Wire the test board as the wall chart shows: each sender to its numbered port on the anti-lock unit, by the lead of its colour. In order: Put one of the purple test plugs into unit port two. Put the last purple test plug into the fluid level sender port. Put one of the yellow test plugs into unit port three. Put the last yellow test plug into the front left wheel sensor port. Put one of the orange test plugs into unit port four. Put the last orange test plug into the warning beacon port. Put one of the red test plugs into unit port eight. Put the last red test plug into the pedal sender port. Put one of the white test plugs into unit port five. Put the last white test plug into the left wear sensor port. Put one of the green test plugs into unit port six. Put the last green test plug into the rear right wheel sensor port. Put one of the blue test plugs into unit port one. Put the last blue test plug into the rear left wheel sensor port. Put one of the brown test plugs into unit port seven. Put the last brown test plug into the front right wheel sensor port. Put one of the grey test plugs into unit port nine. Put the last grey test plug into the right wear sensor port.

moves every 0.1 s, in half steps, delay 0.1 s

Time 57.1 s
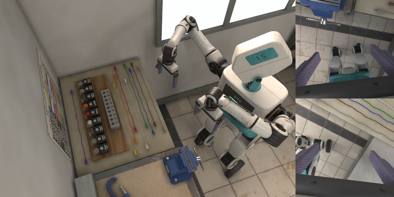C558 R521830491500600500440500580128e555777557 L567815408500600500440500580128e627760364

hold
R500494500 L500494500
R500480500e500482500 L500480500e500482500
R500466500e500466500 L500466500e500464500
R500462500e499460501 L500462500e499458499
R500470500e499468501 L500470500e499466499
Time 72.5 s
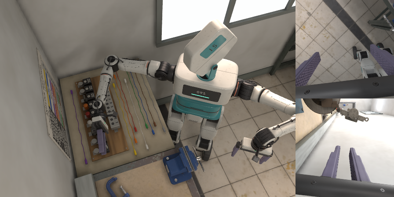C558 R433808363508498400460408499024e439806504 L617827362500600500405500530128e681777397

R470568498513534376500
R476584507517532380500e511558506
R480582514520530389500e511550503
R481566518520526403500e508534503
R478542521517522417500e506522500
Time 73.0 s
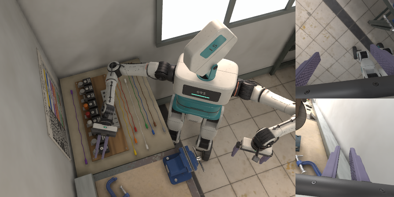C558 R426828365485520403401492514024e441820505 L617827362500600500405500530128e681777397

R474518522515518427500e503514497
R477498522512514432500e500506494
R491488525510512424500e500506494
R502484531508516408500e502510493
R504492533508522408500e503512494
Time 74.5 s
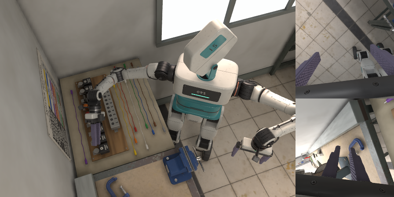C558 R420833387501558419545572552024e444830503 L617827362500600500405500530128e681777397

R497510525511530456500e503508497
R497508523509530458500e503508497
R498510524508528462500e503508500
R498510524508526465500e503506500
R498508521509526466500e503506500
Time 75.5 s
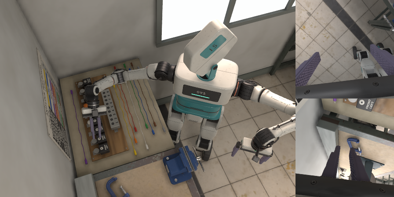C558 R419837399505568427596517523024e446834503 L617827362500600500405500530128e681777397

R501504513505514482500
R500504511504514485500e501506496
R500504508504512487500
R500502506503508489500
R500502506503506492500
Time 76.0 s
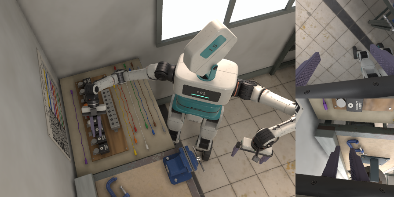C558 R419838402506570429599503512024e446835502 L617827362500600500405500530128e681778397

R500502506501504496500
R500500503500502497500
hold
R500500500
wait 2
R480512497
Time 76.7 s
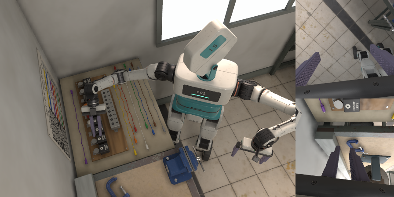C558 R419838402507570429600500510024e446835502 L617827362500600500405500530128e681778397

R455524494
R432536490
R420546489
R415558487501502501500
R418570485
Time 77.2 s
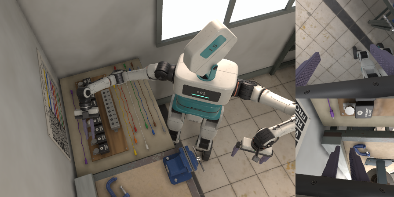C558 R404848400508571430599499510024e444831498 L617827362500600500405500530128e681778397

R438586482
R461598480
R481596480
R495584483
R500566489
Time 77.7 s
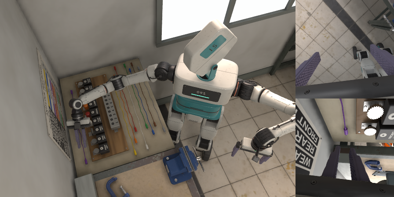C558 R392871395507571430600500510024e445836489 L617827362500600500405500530128e681778397

R502548493
R501526496
R500508497
hold
R500500500
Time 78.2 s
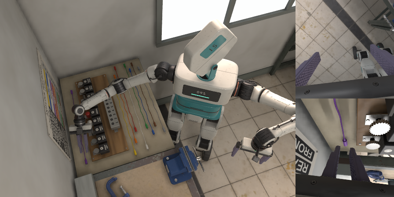C558 R392880394506571430600500509024e447839487 L617827362500600500405500530128e681778397

R500502497
R502512482
R502524465500498500500
R505532456
R503534458
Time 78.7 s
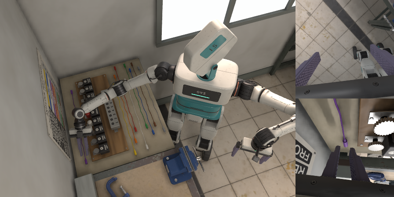C558 R393884387507571430599500510024e447840481 L617827362500600500405500530128e681778397

R502532470
R500528483
R499522493
R500518497
R500510500
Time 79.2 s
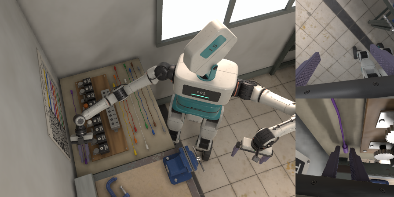C558 R393891383507571430600500510024e449841475 L617827362500600500405500530128e681777397

hold
hold
R500500500500500500476
hold
hold
hold
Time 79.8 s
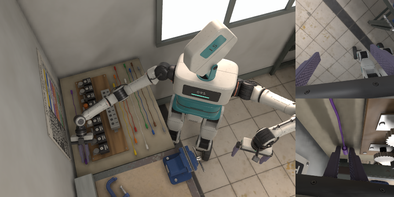C558 R393892383507571430600500510013e449841475 L617827362500600500405500530128e681778397

hold
hold
R500486503
R500458506
R500428508501496504500
R498406510501490510500
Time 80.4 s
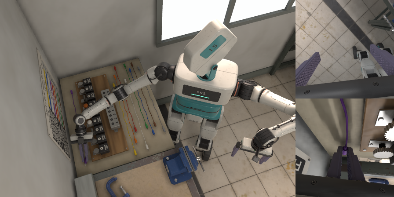C558 R393886384507571430599501510013e447839478 L617827362500600500405500530128e681778397

R498398510501480518500
R501402510502468531500
R503412514505460540500
R504418518506458541500
R512430527505458543500
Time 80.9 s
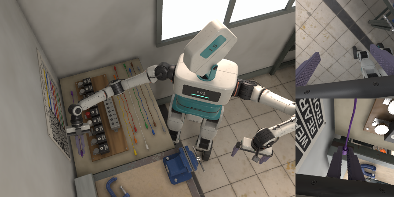C558 R393860387505575434590526536013e442829481 L617827362500600500405500530128e681778397

R521444541505458543500e488470554
R529460553505456543500e493476571
R534474559506456541500e502486574
R537488559506456541500e512506567
R539496560506456541500
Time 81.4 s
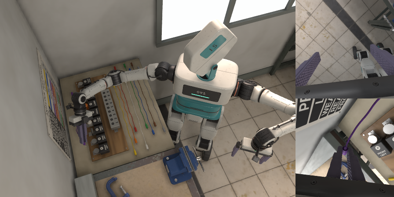C558 R400848400498579438551554567013e442826499 L617827362500600500405500530128e681777397

R539500560506456541500
R536500560506458541500
R534500561505458543500
R534500564505458543500
R536500563508458543500
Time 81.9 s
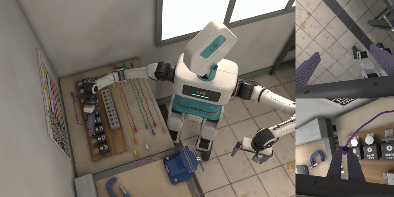C558 R410847416490579439495561579013e451838510 L617827362500600500405500530128e681777397

R536500563508458543500
R536500563506458541500
R536500563506458541500
R537502564506458541500
R540504567506458541500
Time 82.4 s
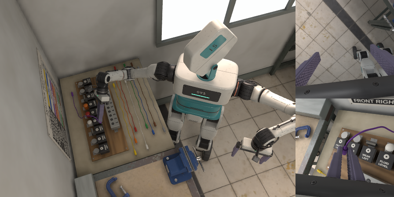C558 R420846433482576438442543569013e464849520 L617827362500600500405500530128e681777397

R539514568505458543500
R536530566506460541500
R530552554506460541500
R521576536505460540500
R511584520504470530500
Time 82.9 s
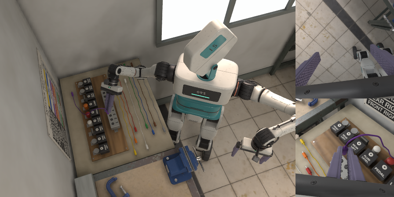C558 R430855449478571433409509540013e489860529 L617827362500600500405500530128e681777397

R503580509
R500568503503498503500
R499552501
R500532503
R501514501
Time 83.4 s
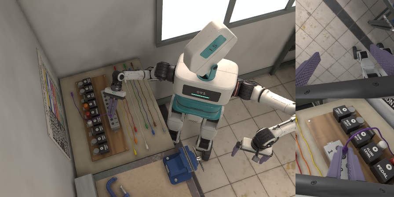C558 R430873451477570432405500532013e502864529 L617827362500600500405500530128e681777397

hold
hold
hold
R499502499
R499504499497498500500
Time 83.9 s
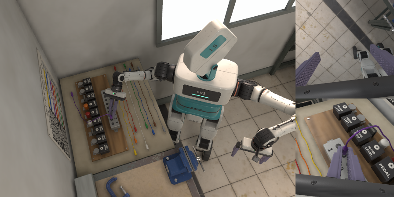C558 R430874451477570433405500532013e502864529 L617827362500600500405500530128e681777397

R499508499
R500512500
R500516500
R500520500
R501524501501500499500
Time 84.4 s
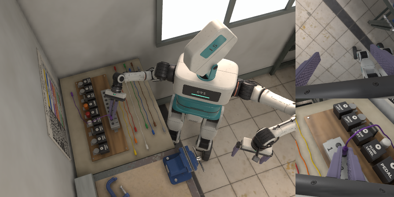C558 R430877451477569431405500531013e504865528 L617827362500600500405500530128e681777397

R501526501504500496500
R503530503
R503532506504500493500
R503528506
R504526504
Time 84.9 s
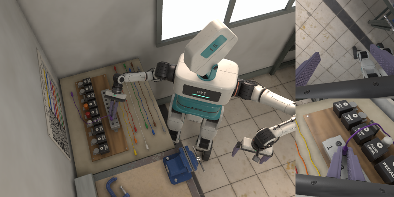C558 R430878451478568430405501531013e506865528 L617827362500600500405500530128e681777397

R501512501507500496500
R500498500506500500500
R500494500
hold
R500494500500500500500
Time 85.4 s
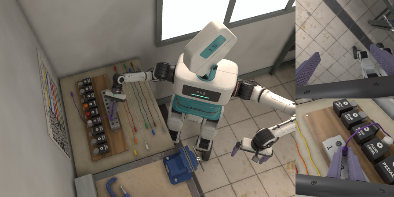C558 R430878451478570432405500531013e504865528 L617827362500600500405500530128e681778397

hold
R500500500
hold
hold
hold
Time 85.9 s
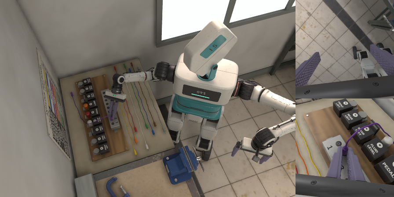C558 R430878451478570432405500531013e505865528 L617827362500600500405500530128e681777397

R500500500500500500511
hold
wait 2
R501498501
R503482506
R504460513
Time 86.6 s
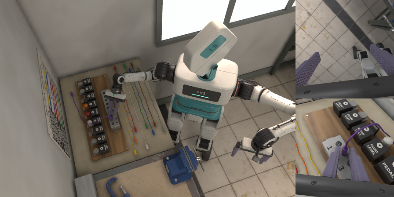C558 R430878451478570432405500531024e504865529 L617827362500600500405500530128e681777397

R505434520
R508416526
R511404528
R511400528
R509410527
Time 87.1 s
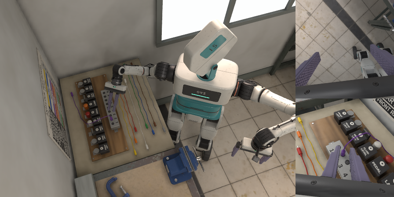C558 R432856458477570432405500531024e494858535 L617827362500600500405500530128e681777397

R507428521e466458531
R504458513e483464531
R501486504
hold
R499500499
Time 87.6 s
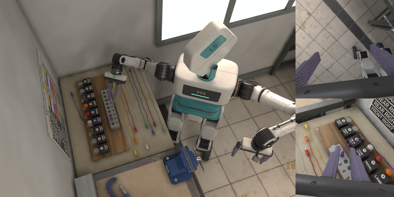C558 R434843462478570432405500531024e489851539 L617827362500600500405500530128e681778397

hold
R497500500501498501500
R490504504504496507500
R476508510510494513500
R463512516515492519500e486494497
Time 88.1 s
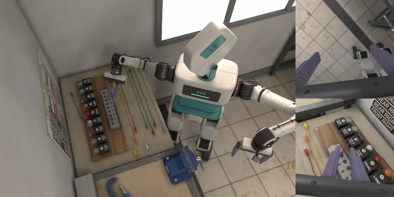C558 R432844462477571433404496529024e488850540 L617827362500600500405500530128e681778397

R450516523522488523500e479492495
R439520532528484529500e475488497
R430522537535482533500e472484497
R423522544542478535500e469482497
R419520551549474536500e465478495
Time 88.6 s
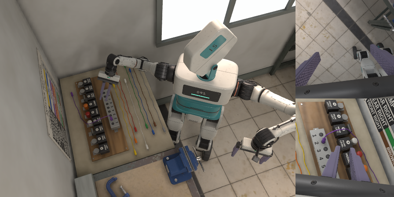C558 R416849470466579448406466510024e481847539 L617827362500600500405500530128e681777397

R416518557556472535500e463478494
R416514562559470532500e462476492
R418508565563468528500e462476492
R423502567566468525500e463476491
R428496567566468519500e468476490
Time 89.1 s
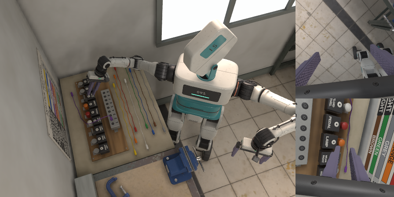C558 R393853486453586481424449459024e470840536 L617827362500600500405500530128e681778397

R435490565563470514500e469476488
R444484563561472511500e472480488
R454482556558474505500e475480491
R461480549552480502500e478480491
R468478539544484502500e482482493
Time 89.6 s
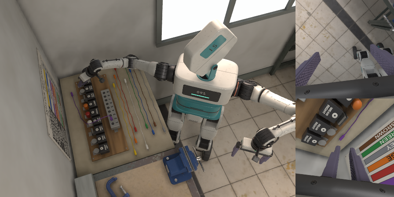C558 R378850503445582516446479419024e462834533 L617827362500600500405500530128e681777397

R477482531534486501500e487488493
R484486524524490499500e490494493
R490492513514496500500
hold
hold
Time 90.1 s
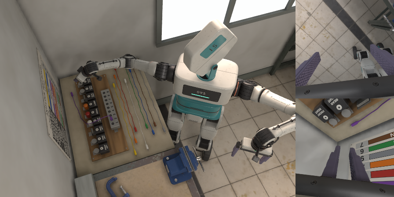C558 R373846509443577530454500411024e460832532 L617827362500600500405500530128e681778397

R501500501
R501500501500500500500
R500502500
R492518494501506501500
R483538491501516501500
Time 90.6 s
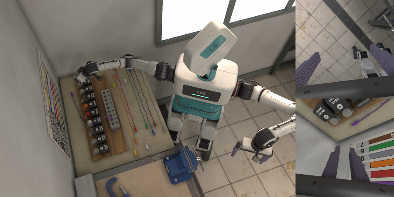C558 R373847509443576530453500412024e460832532 L617827362500600500405500530128e681777397

R475558485503526503500
R468570478504534504500
R466578477504540504500
R465580475503540506500
R469570480503534506500
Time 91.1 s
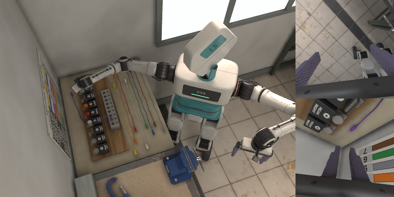C558 R365865504453573549429502430024e449827520 L617827362500600500405500530128e681777397

R476558484501526504500
R479548487500520503500e474484447
R480542488499512501500e484500454
R485532490499506501500
R493518496
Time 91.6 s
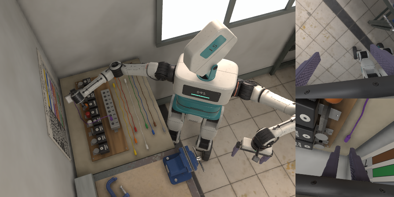C558 R359879501462571560416501446024e443824506 L617827362500600500405500530128e681778397

hold
R500500500
hold
R494506506
R486516520
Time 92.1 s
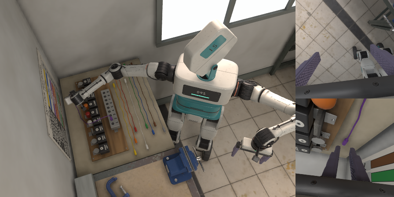C558 R358880501462571560416500446024e443824506 L617827362500600500405500530128e681778397

R480528531
R477534534
R480534528500498500500
R487530518
R493526510
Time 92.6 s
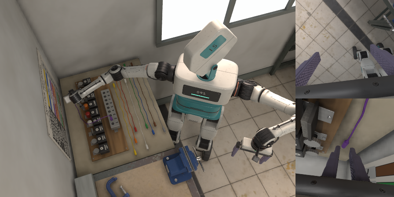C558 R353888508462571560416500446024e443827504 L617827362500600500405500530128e681778397

R497520503
R500514500
hold
hold
hold
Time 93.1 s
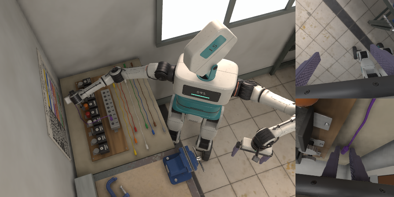C558 R352892509462571559416500446024e443828503 L617827362500600500405500530128e681778397

R499500499500500500476
hold
R500500500
hold
hold
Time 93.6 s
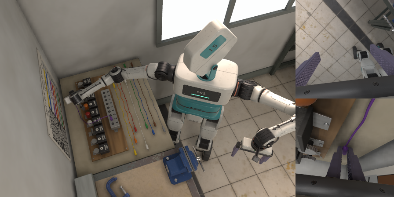C558 R352892509462571560416500446013e443828502 L617827362500600500405500530128e681778397

hold
R501488499
R503462497
R504432496497500500500
R506408492496500499500
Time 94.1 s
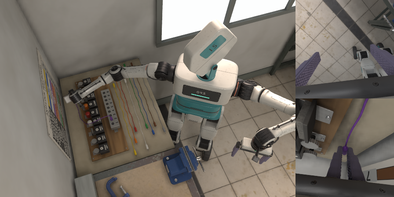C558 R353884509461571559416499446013e443824506 L617827362500600500405500530128e681778397

R507394490492502497500
R510394490483502494500
R511396489476502493500
R520396478470504490500
R533402462465506487500
